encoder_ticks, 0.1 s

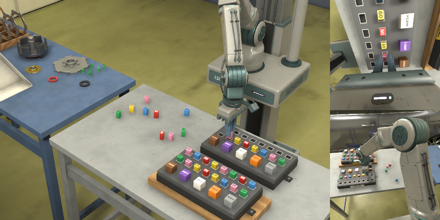R joints -4 36 27 104 -22 45 -45, 520 211 74, 0 0 -100, 100 -4 0, 12. Torso joints 426. Camera 1736 888 1107, -64 -51 -57, -62 78 0
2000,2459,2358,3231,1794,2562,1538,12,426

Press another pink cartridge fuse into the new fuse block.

1996,2471,2351,3235,1786,2547,1543,0,426
